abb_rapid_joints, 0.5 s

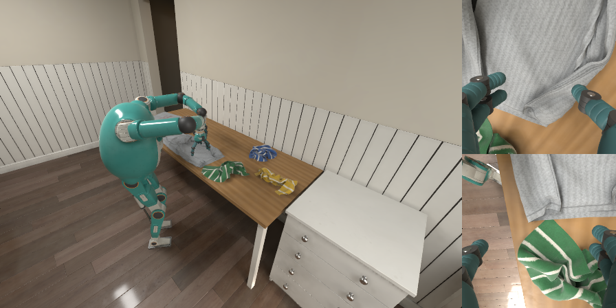R joints 103 45 -93 105 99 -72 48, 413 -64 940, 0 0 -100, 86 50 0, 122, tips 0 -70 145, 12 69 146, -12 69 146. L joints 87 53 -77 102 -90 82 120, 452 136 926, 1 -1 -100, 60 80 -1, 77, tips 0 48 146, 12 -46 147, -12 -47 147. Torso joints 485. Base. Camera 314 -1281 1666, 22 82 -52, 97 -23 5
T_ROB_R: MoveAbsJ [103.4,45.2,-93.0,105.1,98.7,-72.0,48.3], vmax, fine, tool0;
T_ROB_R: g_MoveTo 121.8;
T_ROB_R: Set_thumb [0.0,-69.9,145.1];
T_ROB_R: Set_index [11.5,69.2,146.4];
T_ROB_R: Set_middle [-11.5,68.8,146.3];
T_ROB_L: MoveAbsJ [86.6,53.0,-76.8,101.9,-90.4,82.1,120.2], vmax, fine, tool0;
T_ROB_L: g_MoveTo 77.5;
T_ROB_L: Set_thumb [0.0,48.0,146.0];
T_ROB_L: Set_index [11.5,-46.5,146.8];
T_ROB_L: Set_middle [-11.5,-46.6,147.0];
Set_torso [484.6];
Set_base [0.0,0.0,0.0];

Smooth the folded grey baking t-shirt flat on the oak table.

T_ROB_R: MoveAbsJ [102.6,40.1,-92.5,98.0,98.6,-72.3,45.5], vmax, fine, tool0;
T_ROB_R: g_MoveTo 126.0;
T_ROB_R: Set_thumb [0.0,-75.2,145.1];
T_ROB_R: Set_index [11.5,74.0,146.3];
T_ROB_R: Set_middle [-11.5,73.2,146.2];
T_ROB_L: MoveAbsJ [83.3,64.8,-75.7,112.4,-90.2,81.1,114.1], vmax, fine, tool0;
T_ROB_L: g_MoveTo 93.2;
T_ROB_L: Set_thumb [0.0,57.0,146.0];
T_ROB_L: Set_index [11.5,-55.4,146.9];
T_ROB_L: Set_middle [-11.5,-55.5,147.0];
Set_base [0.1,-0.1,0.0];
